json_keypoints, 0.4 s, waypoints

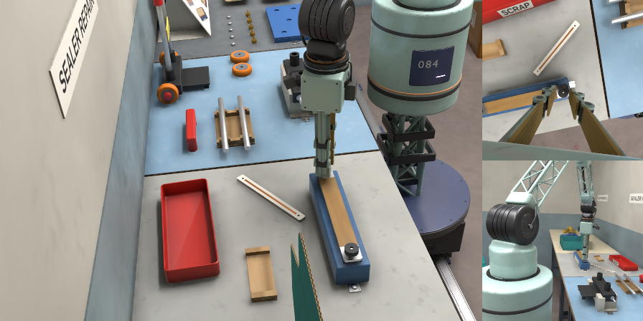R 612 -419 898, 0 0 -100, -93 37 0, 36. Camera 1639 -638 1684, -80 3 -59, 9 99 -8
{"arm": {"points": [612.3, -419.4, 1017.5, 638.5, -429.8, 897.6, 586.3, -409.2, 897.5]}}

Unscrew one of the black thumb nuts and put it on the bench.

{"arm": {"points": [611.9, -419.2, 1017.1, 626.0, -443.6, 897.1, 597.8, -395.1, 897.0]}}
